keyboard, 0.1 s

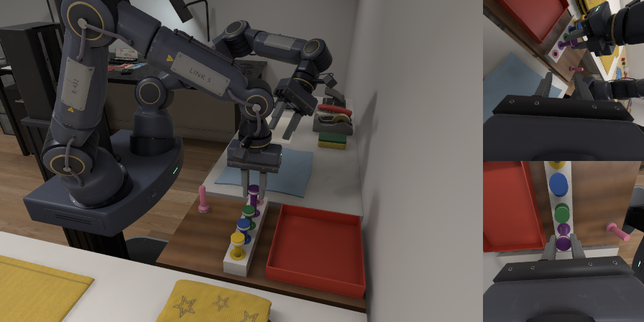R 26 432 594, 0 100 0, -96 0 26, 26. L 97 344 739, -45 70 -55, -73 -64 -22, 44. Base. Camera 529, 0 51 86, 100 1 0

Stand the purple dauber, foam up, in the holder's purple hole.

R> f2 x26
